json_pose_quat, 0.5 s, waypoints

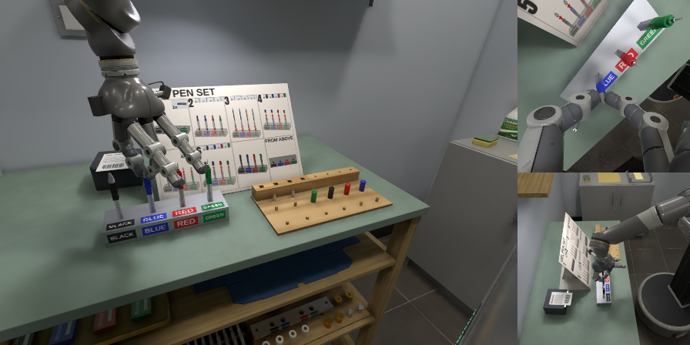R 679 80 147, -8 -3 -100, -92 -37 8, 5, tips 0 -17 176, 30 125 157, 0 11 177, -30 125 157. Camera 169 194 389, 69 -56 -46, -62 -79 3
{"arm": {"position": [0.679, 0.080, 0.147], "rotation": [0.035, 0.828, -0.559, -0.024], "gripper": 0.005, "thumb": [0.000, -0.017, 0.176], "index": [0.030, 0.125, 0.157], "middle": [0.000, 0.011, 0.177], "ring": [-0.030, 0.125, 0.157]}}

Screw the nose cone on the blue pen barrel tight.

{"arm": {"position": [0.679, 0.081, 0.147], "rotation": [0.025, 0.586, -0.809, -0.035], "gripper": 0.000, "thumb": [0.000, -0.003, 0.170], "middle": [0.000, -0.007, 0.169]}}
